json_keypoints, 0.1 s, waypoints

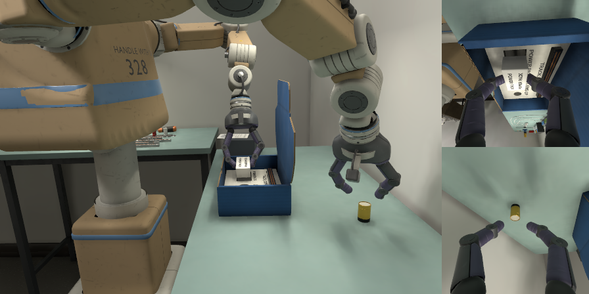R 540 -104 78, 25 43 -87, -87 49 0, 40, tips 0 -28 146, 0 28 146. L 304 123 72, 1 -37 -93, 100 -1 1, 32, tips 0 25 145, 0 -23 146. Base. Camera 313 -687 320, -8 97 -24, 100 7 -5
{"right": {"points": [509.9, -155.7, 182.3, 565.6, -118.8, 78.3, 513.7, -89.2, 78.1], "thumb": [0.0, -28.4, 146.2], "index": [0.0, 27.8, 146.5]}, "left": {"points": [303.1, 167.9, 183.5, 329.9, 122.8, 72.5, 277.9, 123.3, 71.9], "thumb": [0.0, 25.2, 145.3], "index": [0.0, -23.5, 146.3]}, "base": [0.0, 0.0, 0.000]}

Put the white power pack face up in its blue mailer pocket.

{"right": {"points": [510.0, -156.0, 182.0, 565.9, -119.3, 77.9, 513.8, -89.3, 77.9], "thumb": [0.0, -28.7, 146.2], "index": [0.0, 28.2, 146.9]}, "left": {"points": [302.8, 171.8, 179.8, 322.4, 122.9, 70.5, 285.3, 123.2, 69.9], "thumb": [0.0, 9.3, 140.1], "index": [0.0, 0.5, 137.4]}, "base": [0.6, -0.7, 0.000]}
